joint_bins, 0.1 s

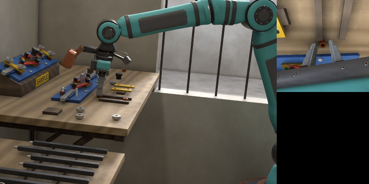R joints -21 17 87 0 70 3, 797 277 24, 9 3 -100, -31 95 0, 32. Camera 250 1839 447, 24 -94 -24, -96 -26 7

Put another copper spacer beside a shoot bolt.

128 128 128 128 128 128 74
